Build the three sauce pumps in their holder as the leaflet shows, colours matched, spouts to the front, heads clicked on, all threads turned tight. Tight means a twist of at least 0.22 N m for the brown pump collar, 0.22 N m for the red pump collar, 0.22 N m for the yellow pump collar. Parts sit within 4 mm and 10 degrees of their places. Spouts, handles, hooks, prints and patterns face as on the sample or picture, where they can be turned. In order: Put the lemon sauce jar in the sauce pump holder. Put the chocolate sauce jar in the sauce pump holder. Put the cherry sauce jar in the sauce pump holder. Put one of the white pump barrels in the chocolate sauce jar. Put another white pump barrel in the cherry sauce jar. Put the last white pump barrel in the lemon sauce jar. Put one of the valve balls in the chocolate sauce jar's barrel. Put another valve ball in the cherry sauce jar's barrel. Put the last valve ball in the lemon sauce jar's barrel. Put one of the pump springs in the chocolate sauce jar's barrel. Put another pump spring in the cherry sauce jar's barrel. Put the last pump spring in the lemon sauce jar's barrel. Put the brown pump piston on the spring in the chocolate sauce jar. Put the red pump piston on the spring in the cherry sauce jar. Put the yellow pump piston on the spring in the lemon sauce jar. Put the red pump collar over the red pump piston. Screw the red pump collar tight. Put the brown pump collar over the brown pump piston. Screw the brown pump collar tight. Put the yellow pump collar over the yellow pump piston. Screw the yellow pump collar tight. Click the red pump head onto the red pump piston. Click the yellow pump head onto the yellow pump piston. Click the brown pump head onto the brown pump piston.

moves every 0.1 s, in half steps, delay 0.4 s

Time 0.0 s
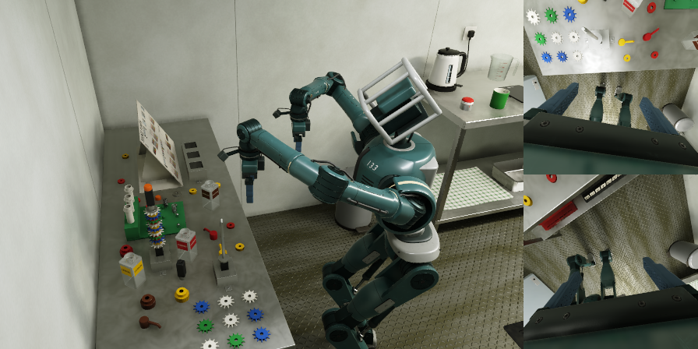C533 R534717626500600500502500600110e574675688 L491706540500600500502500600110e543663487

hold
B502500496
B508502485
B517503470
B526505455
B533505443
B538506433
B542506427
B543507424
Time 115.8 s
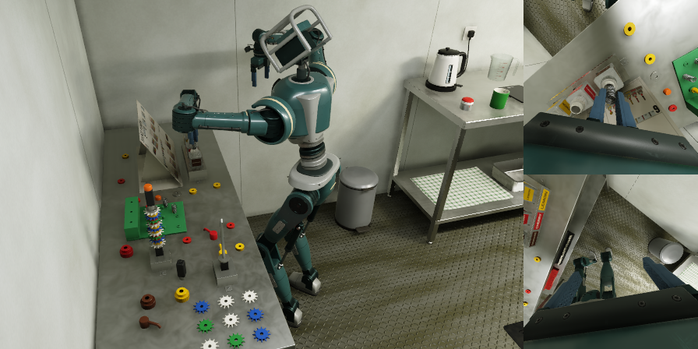C533 R498699756500600500550500587110e563659792 L424742681500600500446500416018e430675606

L500502500
L500506500
L500510500
L500512500
L500512500e500498503
L500512500
L500512500
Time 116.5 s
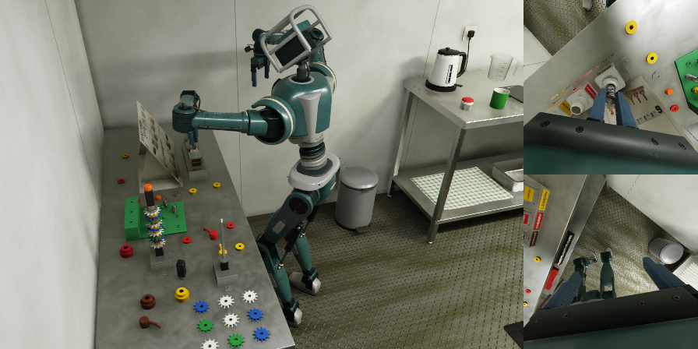C533 R498699756500600500550500587110e563659792 L423743682500600500446500416018e430676607

L499514498
L500512500
L500510500
L500510500
hold
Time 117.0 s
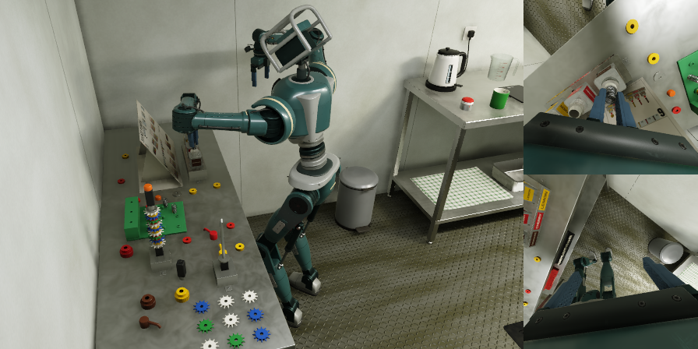C533 R498699756500600500550500587110e563659792 L424746682500600500446500416018e429677608

hold
L500500500
hold
L500500500500500500513
hold
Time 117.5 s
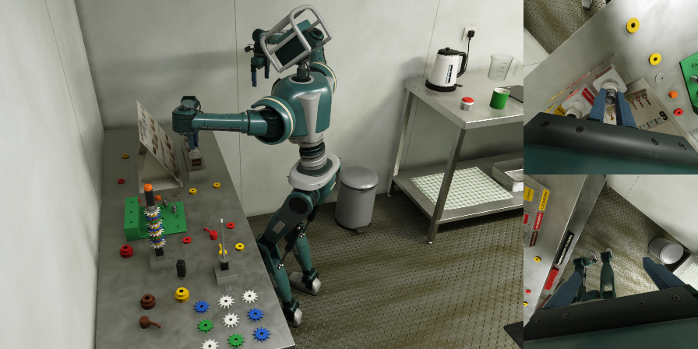C533 R498699756500600500550500587110e563659792 L423749682500600500446500416018e429678608

hold
hold
L499496498
L499478493
L496466480500500500504
L491478454
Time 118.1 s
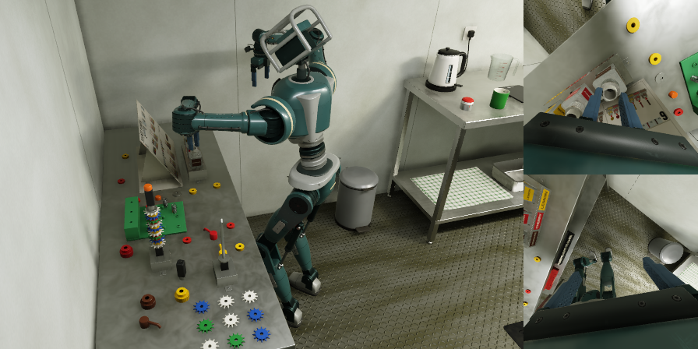C533 R498699756500600500550500587110e563659792 L423749682500600500446500416031e429678608

L484502426
L479522401
L477532392
L478536387
L478536390e544514411
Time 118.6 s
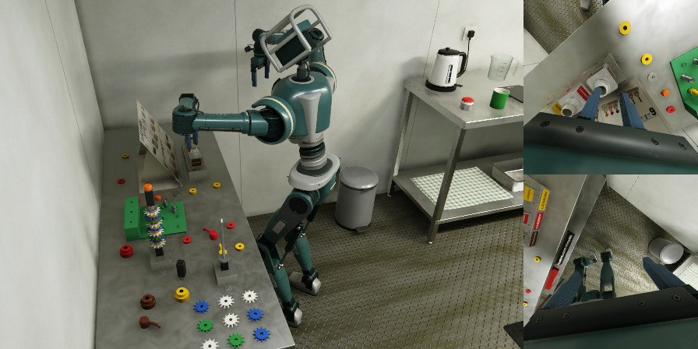C533 R498699756500600500550500587110e563659792 L422744675500600500446500416035e430676603

L476538388e547514418
L478536390e550514426
L478538390
L476536388
L477536392
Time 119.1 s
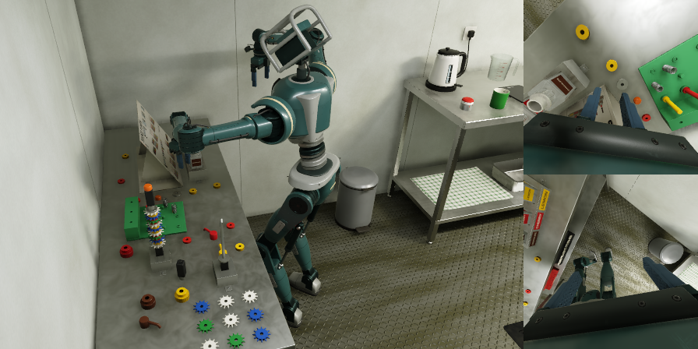C533 R498699756500600500549500587110e563659792 L416752647500600500446500416035e439681579

L480536403
L486532429
L490526456
L495516481
L498506494
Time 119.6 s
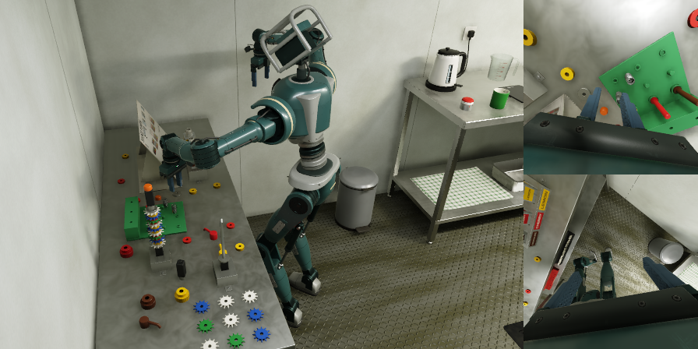C533 R498699756500600500550500587110e563659792 L410762619500600500446501416035e453685562

hold
hold
hold
hold
hold
L502516499
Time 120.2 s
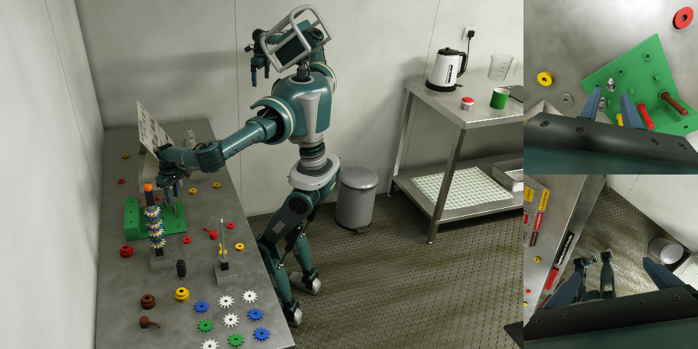C533 R498699756500600500550500587110e563659792 L409767610500600500447500416035e457686558

L503532497
L502544496
L500546497
L502536499
L502522499
L500510500
hold
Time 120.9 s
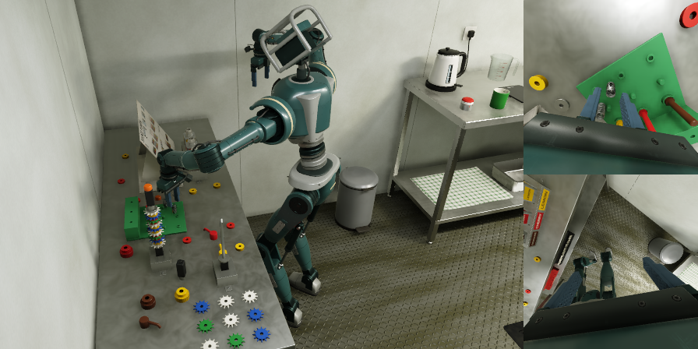C533 R498699756500600500550500587110e563659792 L409773610500600500447500415035e456687559

hold
L500500500500500500474
hold
hold
hold
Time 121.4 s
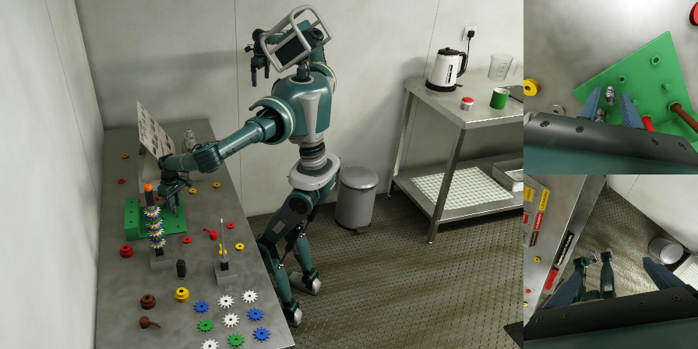C533 R498699756500600500550500587110e563659792 L409778610500600500447500415035e454688561

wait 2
L498496501
L498480501
L500460500
L500442500
L501430504
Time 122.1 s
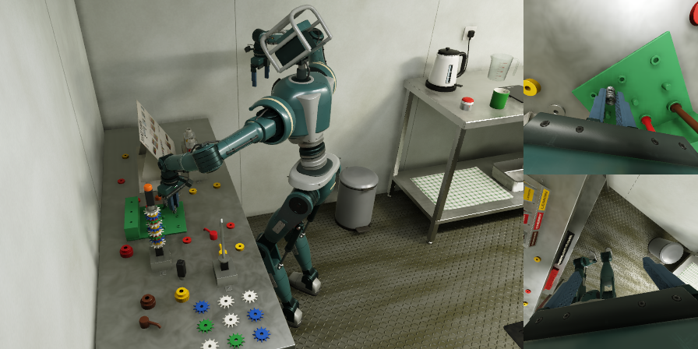C533 R498699756500600500550500587110e563659792 L409778610500600500447500415018e454688561

L502424522
L504428540
L507438569e469484525
Re503496500 L510448592e454478542
L511454602
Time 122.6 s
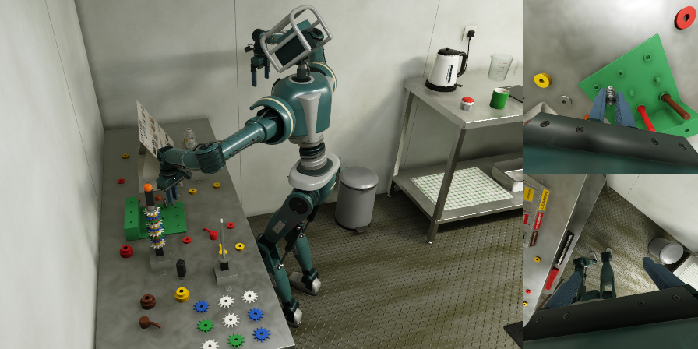C533 R498699756500600500550500587110e563659792 L409767610500600500447500416018e458686558

L509456603
L511456602
L509458603
L510460605e454470576
L512464606
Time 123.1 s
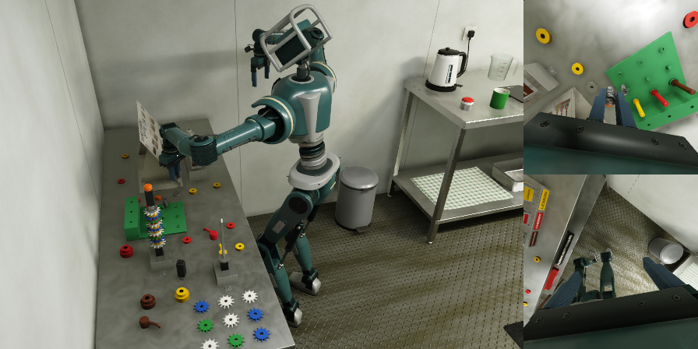C533 R498700756500600500550500587110e563658792 L411751628500600500446500416018e450682565

L510468605
L511472609
L510476608
L512478611
L511480609
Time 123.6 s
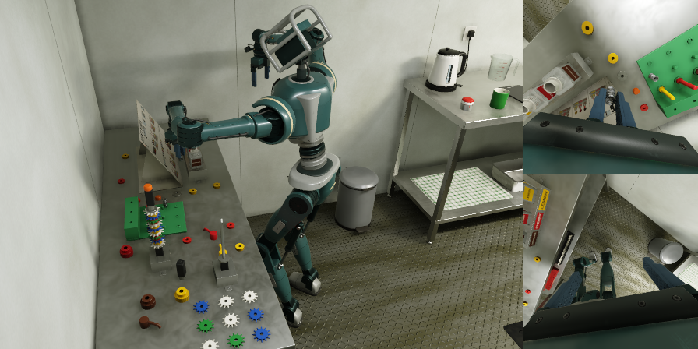C533 R498699756500600500550500587110e563658791 L414739658500600500447500416018e435675589

L512484606
L510500592e498494589
L508520576
L504536546
L502540522
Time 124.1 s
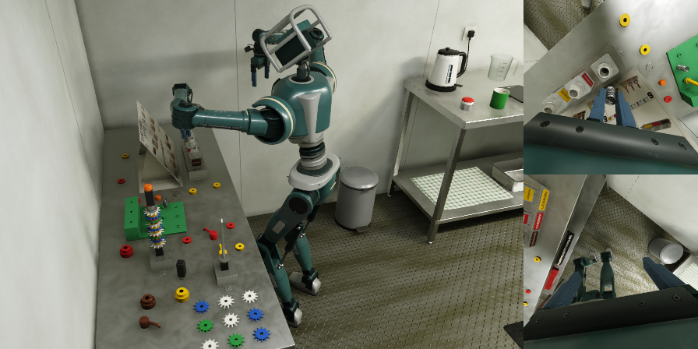C533 R498699756500600500550500587110e563658791 L417733686500600499446500416018e429672615

L499526506
hold
L500502500
hold
L500500500
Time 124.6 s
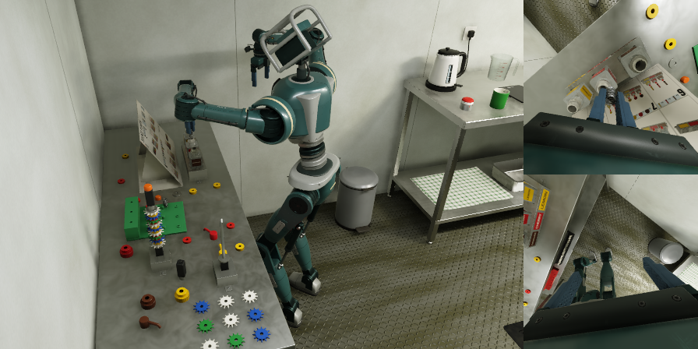C533 R498699756500600500550500587110e563658791 L418739700500600500447500415018e429674626

hold
hold
L497500513
L496502524
L496508524
L497510515
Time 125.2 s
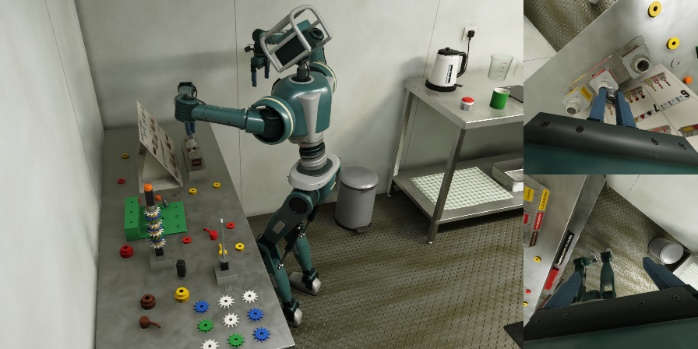C533 R498699756500600500550500587110e563658792 L418740700500600500447500416018e429675626

L498508507
hold
L500502500
hold
hold
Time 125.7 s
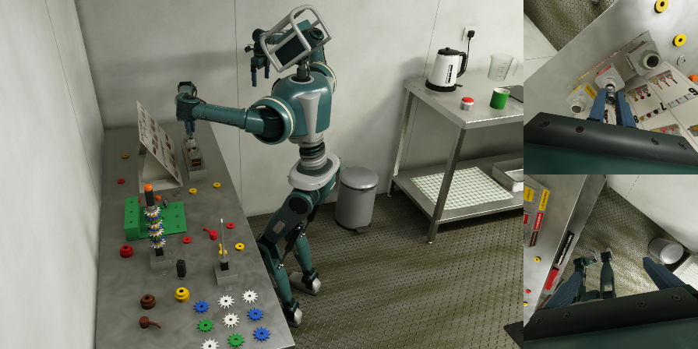C533 R498699756500600500550500587110e563658792 L417742705500600500447500416018e430676631

L500504500
L500510500
L500512500
L499512498
L497512500
L498512501
L500512500
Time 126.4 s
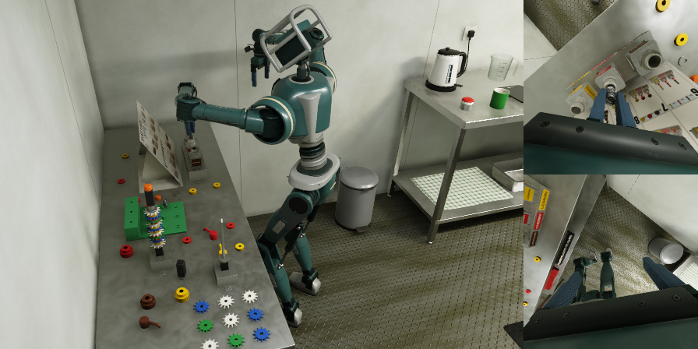C533 R498699756500600500550500587110e563658792 L417743705500600500446500416018e430677631

L500512500
L500512500
L500512500
L500508500
L500504500
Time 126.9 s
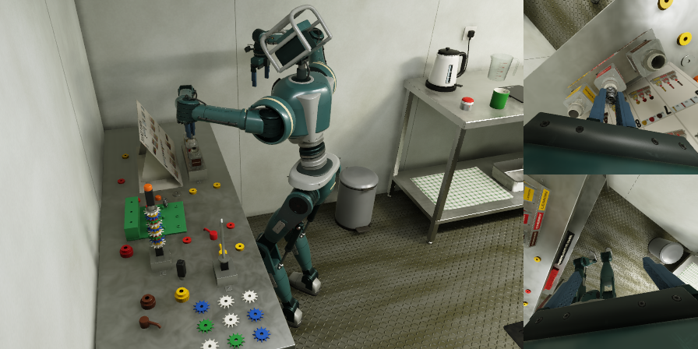C533 R498699756500600500550500587110e563658792 L417746705500600500446500416018e429678631

hold
hold
L500500500500500500513
hold
hold
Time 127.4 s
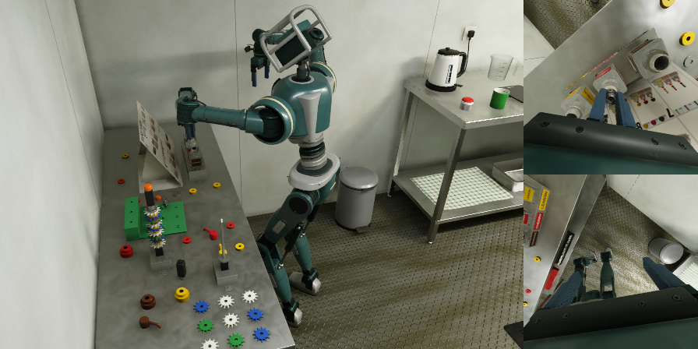C533 R498699756500600500550500587110e563658792 L417749705500600500446500416018e429680632

hold
L500498500
L500484497
L498466491
L493458472
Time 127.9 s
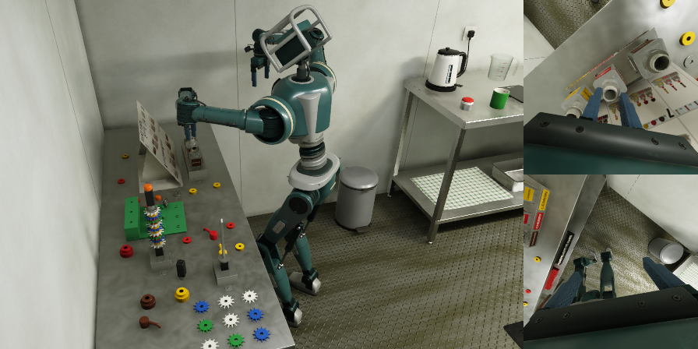C533 R498699756500600500550500587110e563658792 L417749705500600500446500416031e429680632

L488460448500500500504
L480474421
L478492402
L477504395
L477508395e512496403
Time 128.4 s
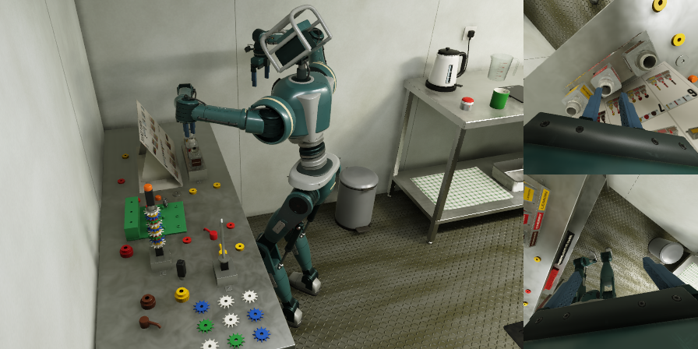C533 R498699756500600500550500587110e563658792 L416741699500600500447500415031e429676625

L477506395
L476506394
L476506394
L476506394
L476506394
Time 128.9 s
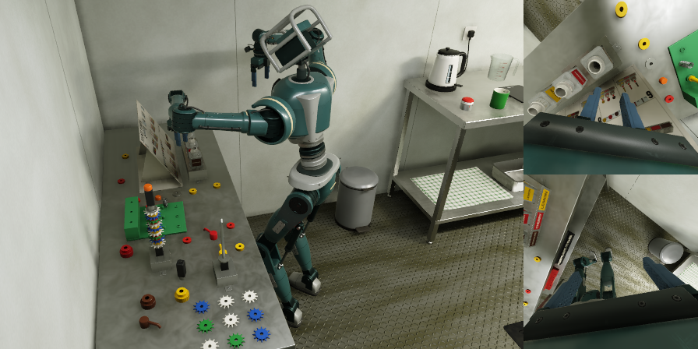C533 R498699756500600500550501587110e563659791 L410741673500600500447500415035e431675601

L476506394
L475508396
L476512394
L478530402
L480554415
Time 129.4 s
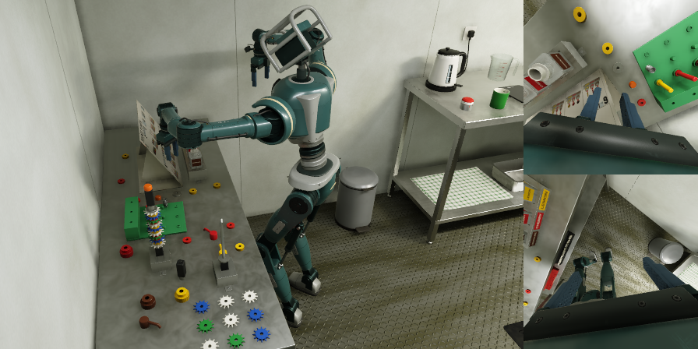C533 R498699756500600500550500587110e563658791 L404742648500600500447500415035e437678583

L485578437e518516478
L491590464e503512497
L496582483
L501562494
L500534500
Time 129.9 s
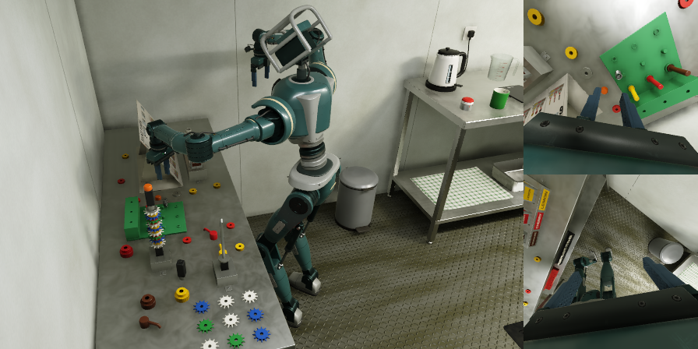C533 R498699756500600500550500587110e563658791 L399751623500600500447500415035e447682568

hold
hold
L498500501500502500500
L500500500
L500500500500500500500
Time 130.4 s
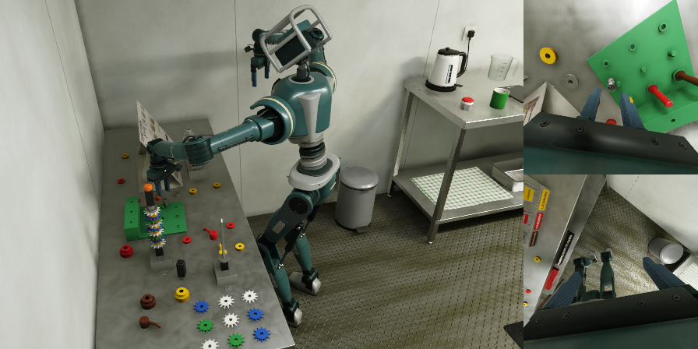C533 R498699756500600500550500587110e563658792 L398767620500600500447500415035e447685568

hold
hold
L502514499
L500532497
L502544496
L500544497
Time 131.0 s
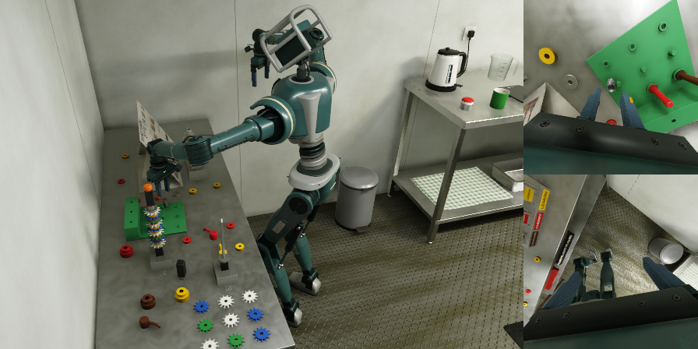C533 R498699756500600500550500587110e563658792 L398767620500600500446500416035e447685569

L502536499
L500524500
hold
hold
hold
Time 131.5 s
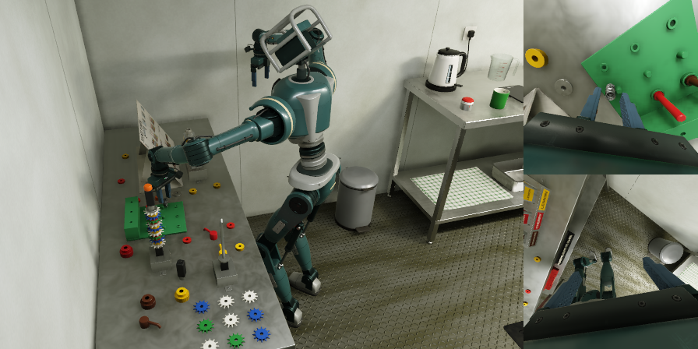C533 R498699756500600500550500587110e563658792 L398775619500600500446500416035e445687570

L500500500500500500474
hold
hold
hold
hold
hold
